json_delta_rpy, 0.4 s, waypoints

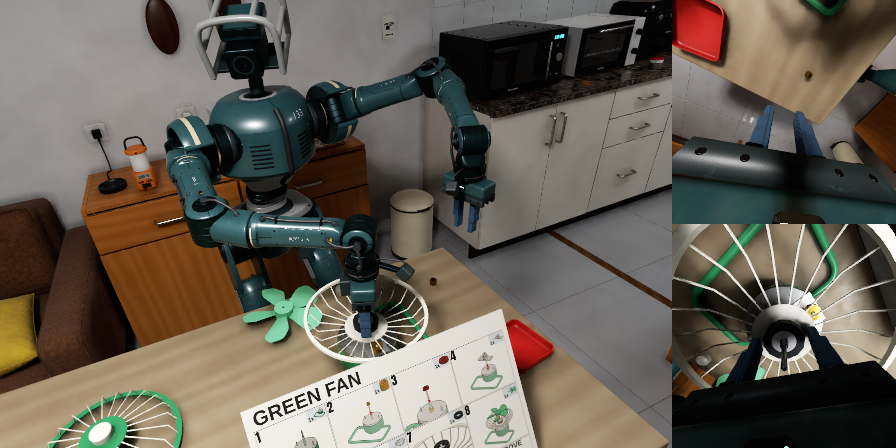R 578 -92 117, 0 0 -100, 80 -60 0, 63. L 549 236 198, 0 0 -100, -100 -5 0, 28. Base. Camera 1121 -482 759, -72 45 -52, 57 81 -9

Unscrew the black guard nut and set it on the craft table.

{"right": {"position": {"x": -0.2, "y": -0.3, "z": -0.8}, "rotation": {"roll": 0.1, "pitch": 0.4, "yaw": -50.2}}, "left": {"position": {"x": -0.9, "y": 0.7, "z": 0.0}}, "base": {"forward": -0.1, "left": 0.0, "turn_left": 0.0}}
